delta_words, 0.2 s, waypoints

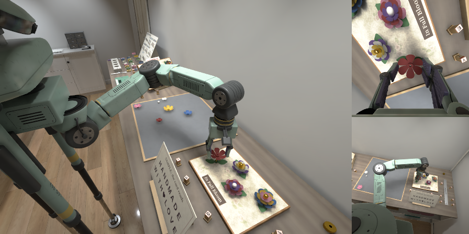R 142 472 420, 0 100 0, -100 0 8, 55. Base. Camera 1406, -2 58 81, 100 4 0

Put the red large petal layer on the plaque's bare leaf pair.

R left 1 down 7 close 1 B500500500
